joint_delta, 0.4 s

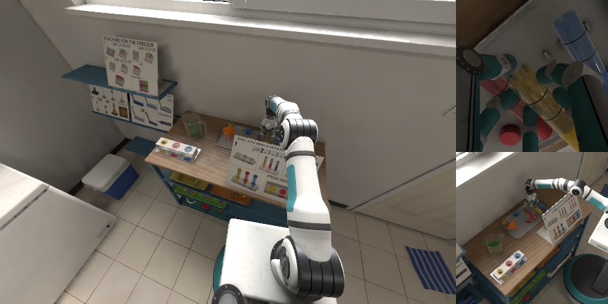R joints -6 64 50 -6 66 -159, 778 49 77, 0 -10 -100, -98 21 -2, 53, tips 0 -39 147, 20 -7 147, 21 24 148, -21 25 148, -21 -7 146. Torso joints 740. Base. Camera 18 199 819, 60 10 -79, 16 -99 0

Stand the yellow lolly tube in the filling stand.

R372430592339493665485t500500500i484505491m490494496r511492495l516505491 B500500500
